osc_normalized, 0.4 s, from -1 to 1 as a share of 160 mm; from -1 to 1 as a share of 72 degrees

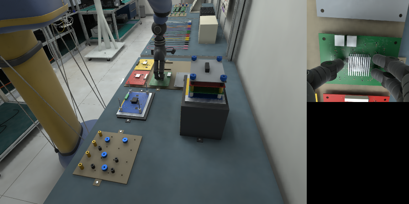R 668 -145 39, -1 0 -100, -31 -95 1, 53, tips 0 -38 177, 15 37 178, -15 37 178. Base. Camera 570 -1029 538, 3 78 -62, 99 -10 -7

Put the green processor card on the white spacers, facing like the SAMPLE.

[0.000, 0.000, 0.000, 0.000, 0.000, 0.000, 0.50, 0.000, 0.056, 0.001, 0.000, -0.046, 0.000, 0.000, -0.048, 0.000, 0.000, 0.000, 0.000]
